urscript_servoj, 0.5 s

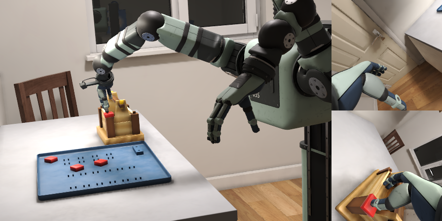R joints 119 11 -60 84 -8 -32 62, 384 -645 136, -17 -1 -99, -15 -99 4, 44, tips 19 9 106, 20 67 106, 5 66 105, -8 34 55. L joints 156 -13 -59 120 -56 -13 -13, 438 350 266, 0 0 -100, -100 0 0, 81, tips 13 10 103, 18 -89 104, 3 -89 105, -11 -90 102. Torso joints 681. Base. Camera 973 1258 554, -39 -90 -22, -91 41 -7
servoj([2.0854, 0.1887, -1.0406, 1.4727, -0.1478, -0.5555, 1.0842]) # right
rq_move(115) # right
set_thumb([0.019, 0.009, 0.106]) # right
set_index([0.020, 0.067, 0.106]) # right
set_middle([0.005, 0.066, 0.105]) # right
set_ring([-0.008, 0.034, 0.055]) # right
servoj([2.7167, -0.2288, -1.0284, 2.0979, -0.9771, -0.2247, -0.2310]) # left
rq_move(0) # left
set_thumb([0.013, 0.010, 0.103]) # left
set_index([0.018, -0.089, 0.104]) # left
set_middle([0.003, -0.089, 0.105]) # left
set_ring([-0.011, -0.090, 0.102]) # left
set_torso([0.681])
set_base([0.000, 0.000, 0.0000])

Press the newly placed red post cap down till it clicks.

servoj([2.0761, 0.1199, -1.0031, 1.5312, -0.1193, -0.5549, 1.1249]) # right
rq_move(122) # right
set_thumb([0.013, 0.012, 0.104]) # right
servoj([2.7183, -0.2298, -1.0298, 2.1030, -0.9775, -0.2232, -0.2344]) # left
set_base([0.000, 0.000, 0.0006])
